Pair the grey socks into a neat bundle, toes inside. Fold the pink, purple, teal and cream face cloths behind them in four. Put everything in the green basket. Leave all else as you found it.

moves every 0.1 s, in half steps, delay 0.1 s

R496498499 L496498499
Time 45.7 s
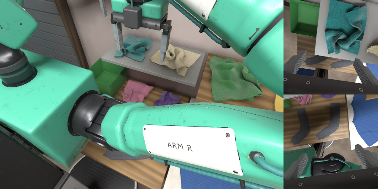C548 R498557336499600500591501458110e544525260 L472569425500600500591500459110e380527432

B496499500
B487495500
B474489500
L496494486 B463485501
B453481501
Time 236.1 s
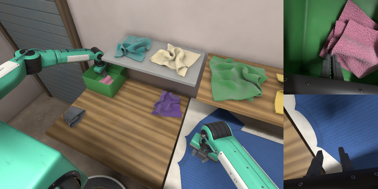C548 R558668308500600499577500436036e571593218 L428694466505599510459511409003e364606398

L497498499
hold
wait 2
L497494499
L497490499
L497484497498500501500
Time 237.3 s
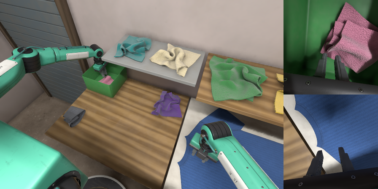C548 R558668308500600499577500436036e571593218 L428689466504600507458508409018e364604398

L499488487495500502500
L502492481493500503500
L506494475493500503500
L508496474495500502500
L508502479496500502500
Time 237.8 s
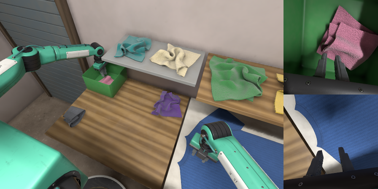C548 R558668308500600499577500436036e571593218 L429686462501600502458502409018e364602399

L507508486496500502500
L507516490
L505522491e519510498
L505522491
L505516491
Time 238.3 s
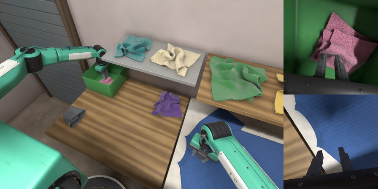C548 R558668308500600499577500436036e571593218 L432690458500600500458499409018e367604398

L507510490
L508504490
L511502486
L511500486
L513500485
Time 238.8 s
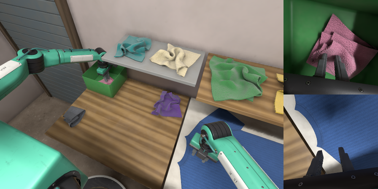C548 R558668308500600499577500436036e571592218 L434693456500600500459500409018e368605398

L515500484
L515498484
L515498484
L515498484
L515500484
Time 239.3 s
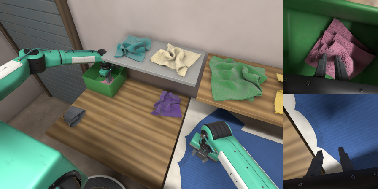C548 R558668308500600499577500436036e571592218 L439693452500600500458500409018e370605398

L510498489
L506498493
hold
hold
hold
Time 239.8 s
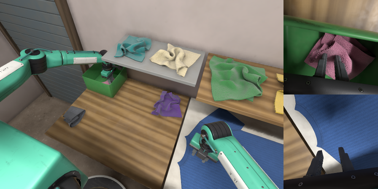C548 R558668308500600499577500436036e571592218 L442693450500600500458500409018e371606398

L497494497
L497488497
L496478500
L494468501e500480504
L490462502
L488458503500500500510
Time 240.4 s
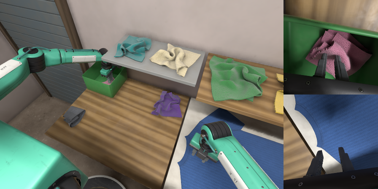C548 R558668308500600499577500436036e571593218 L441689450500600500458500409018e370603398

L486458502
L484460503500500500515
L480460505
L478462505500500500513
L476464506
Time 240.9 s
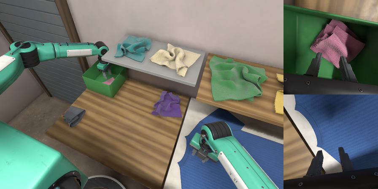C548 R558668308500600499577500436036e571593218 L438678451500600500459500409041e364597399

L475464507500500500514
L471464509e482476499
L468468508500500500509
L468470508
L472476506500500500503
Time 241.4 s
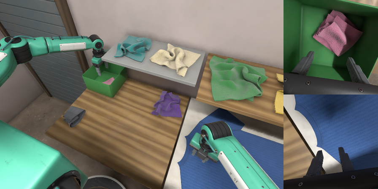C548 R558668308500600499577500436036e571592218 L431669454500600500459500409077e358591399

L480484505
L487490501
hold
L496496500
hold
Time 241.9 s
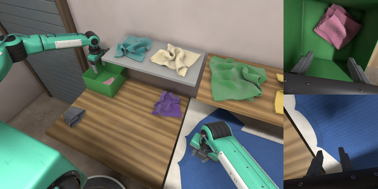C548 R558668308500600499577500436036e571592218 L427665455500600500459500409080e354589399

hold
L497500499499496498500
L499502498497492499497
L500504500497486499500
L500506500496482500500
L498510501494476501500
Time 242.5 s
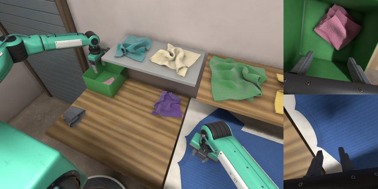C548 R558668308500600499577500436036e571592218 L427666455500600499464499407080e355590399

L501512502493472499500
L503512501493470499500
L500510500493470499488
L500512500493470499500
L500514500493470499497e521510502
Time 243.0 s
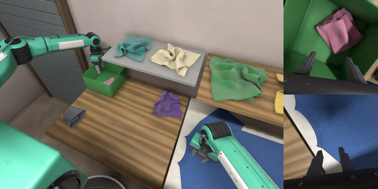C548 R558668308500600499577500436036e571592218 L428669456502600493490493401065e358593399

L502516499493470499500
L502514499495470498496
L501516497493470499500
L500514500493470499496
L502516499493470499500
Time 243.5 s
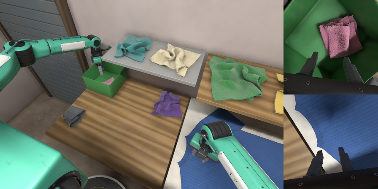C548 R558668308500600499577500436036e571593218 L429674456506599487519486403058e361596399

L501518497493470499496
L501518497493470499500
L501516497493470499496
L501518497493470499500e515510500
L501518497494472501500e514510498
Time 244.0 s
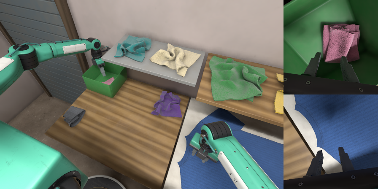C548 R558668308500600499577500436036e571593218 L430679456511598483546480413046e362601399

L502516499497482499500
L501520497
L498522496
L498522496500500500500
L500522496
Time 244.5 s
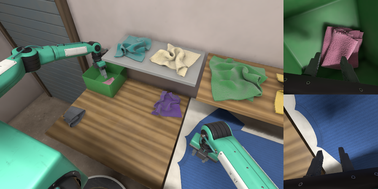C548 R558668308500600499577500436036e571593218 L430685456514597482557477421046e364604398

L502524495
L502524495
L500524496
L500522496
L500518496
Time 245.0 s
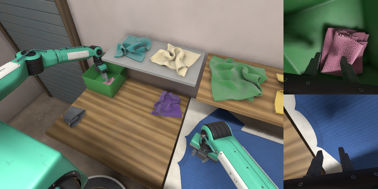C548 R558668308500600499577500436036e571593218 L431692455514597482557477421046e366608398

L498512496
L498506496
L499502498
hold
hold
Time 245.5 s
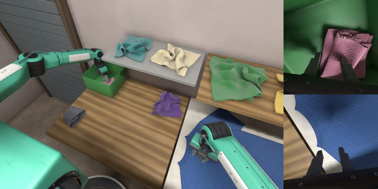C548 R558668308500600499577500436036e571593218 L432695455514597482557477421046e367610397

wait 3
L497500497
L497502497
L498504496
L499504498
L499504498
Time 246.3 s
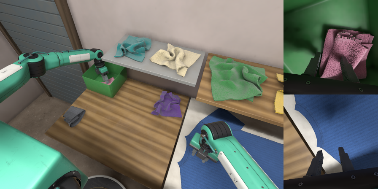C548 R558668308500600499577500436036e571593218 L432696454514597482557477421046e367611397

L498504496
L498504496
L498504496
hold
hold
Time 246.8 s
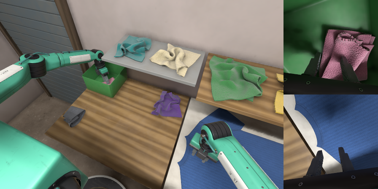C548 R558668308500600499577500436036e571593218 L432697454514597482557477421046e368612397

L497502497
hold
L499502498
L499502498
hold
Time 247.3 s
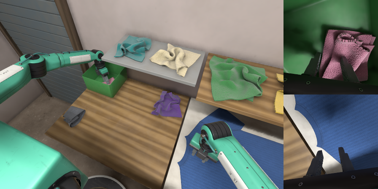C548 R558668308500600499577500436036e571593218 L432698454514597482557477421046e368612397

L497502497
hold
hold
hold
L497502499500500500494
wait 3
L497504497501500502492
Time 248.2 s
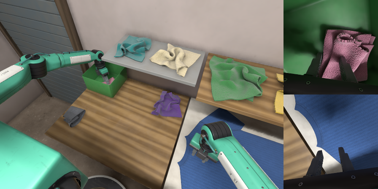C548 R558668308500600499577500436036e571593218 L432698454514597481557477421040e368612397

hold
L496502500
hold
L496504500502500499493
hold
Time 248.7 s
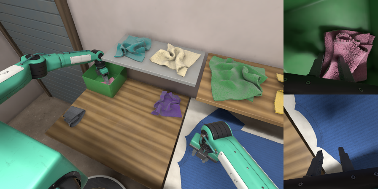C548 R558668308500600499577500436036e571593218 L433698454514597481557477421027e369612396

hold
hold
L496504500501500502492
hold
hold
L494504501
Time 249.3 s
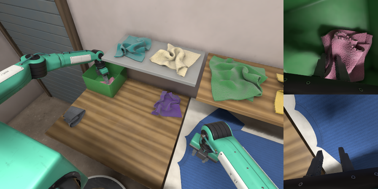C548 R558668308500600499577500436036e571593218 L433697454514597481557477421021e369612397

L494504501501500502492
hold
hold
hold
L494504501502498499492
L494504501502498499492
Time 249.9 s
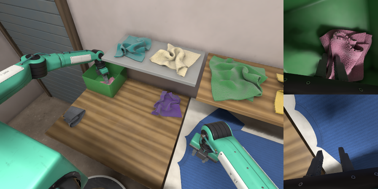C548 R558668308500600499577500436036e571593218 L433697454514597481557477421016e369612396

L493504499501500502494
L495504498501500502494
L496506500501500502494
hold
L493504499
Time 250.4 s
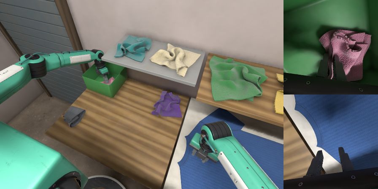C548 R558668308500600499577500436036e571593218 L433697454514597481557477421011e368612397

hold
hold
hold
L496498500
L492496501500498500500
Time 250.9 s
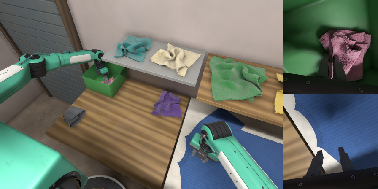C548 R558668308500600499577500436036e571593218 L432697454514597481557477421011e368612397

L488490503501494502500
L488480503501492502500
L489468505503492501500
L490462507502490499500
L491460504500490500500
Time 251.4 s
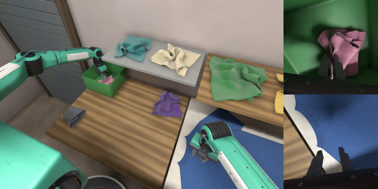C548 R558668308500600499577500436036e571593218 L430692455514598484561479424010e365609397

L494460501500490500500
L496460502500488500500
L498460501497488499500
L502460499496486495500e497482503
L504458498494482492500
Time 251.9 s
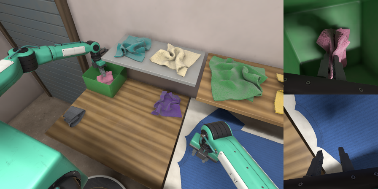C548 R558668308500600499577500436036e571593218 L430681456516597484569478431010e360604398

L505458496492482493500
L506460495492482493500
L508460494492482493500
L510460493493482490500
L512462492492480486500
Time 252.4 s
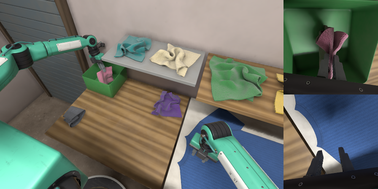C548 R558668308500600499577500436036e571593218 L432670455526595482578469445009e356599399

L514464492491480484500
L516468491491482484500
L516474491492484486500e491496500
L512482492493488490500
L506488495497494493500
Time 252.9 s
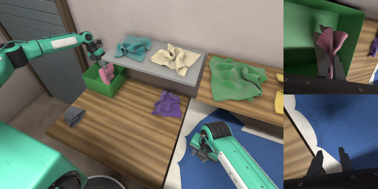C548 R558668308500600499577500436036e571593218 L437662454540589481581455462009e350598398

L502494495498498496500
L498496496499498498500
L499498498
hold
hold
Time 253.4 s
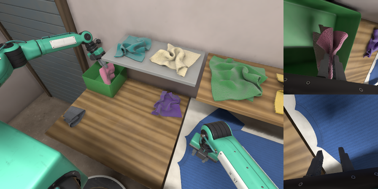C548 R558668308500600499577500436036e571593218 L438662453543588481580453464009e349598398

hold
hold
L503498497
L510498493499500498500
L519500489498500496500
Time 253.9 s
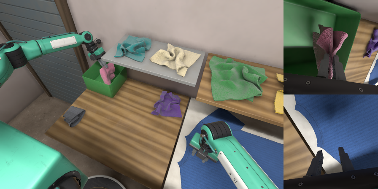C548 R558668308500600499577500436036e571593218 L439662453543588481580453464009e349598398

L526502486498500495500
L529504487498500495500
L527506488498500495500
L520508491498500495500
L510510493498498495500
